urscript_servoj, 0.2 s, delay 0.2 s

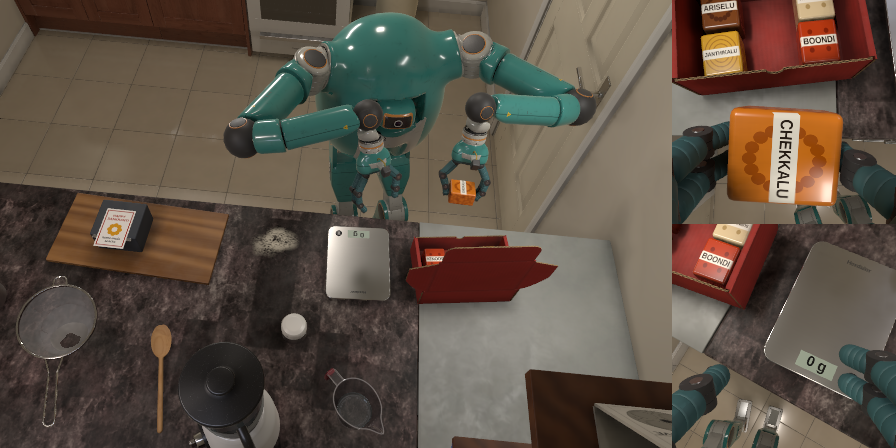R joints 94 64 -53 132 83 -93 163, 415 -117 161, 41 11 -91, 26 -96 0, 79, tips 0 -49 146, 12 48 147, -12 48 147. L joints 92 61 -52 130 81 -95 160, 422 109 151, 40 -11 -91, -30 -95 -2, 61, tips 0 39 145, 12 -39 146, -12 -39 146. Torso joints 467. Base. Camera 1173 -420 1317, -51 13 -85, 19 98 4
servoj([1.6462, 1.1202, -0.9302, 2.2959, 1.4571, -1.6167, 2.8418]) # right
rq_move(95) # right
set_thumb([0.000, -0.049, 0.146]) # right
set_index([0.012, 0.048, 0.147]) # right
set_middle([-0.012, 0.048, 0.147]) # right
servoj([1.6038, 1.0595, -0.9084, 2.2666, 1.4127, -1.6544, 2.7949]) # left
rq_move(131) # left
set_thumb([0.000, 0.039, 0.145]) # left
set_index([0.012, -0.039, 0.146]) # left
set_middle([-0.012, -0.039, 0.146]) # left
set_torso([0.467])
set_base([0.000, 0.000, 0.0000])

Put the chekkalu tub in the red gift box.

servoj([1.6226, 1.1782, -0.9016, 2.3194, 1.4825, -1.5965, 2.7902]) # right
rq_move(161) # right
set_thumb([0.000, -0.034, 0.146]) # right
set_index([0.012, 0.027, 0.147]) # right
set_middle([-0.012, 0.027, 0.147]) # right
servoj([1.5589, 1.0571, -0.9050, 2.1246, 1.4397, -1.5637, 2.3910]) # left
rq_move(161) # left
set_thumb([0.000, 0.028, 0.143]) # left
set_index([0.012, -0.029, 0.145]) # left
set_middle([-0.012, -0.030, 0.145]) # left
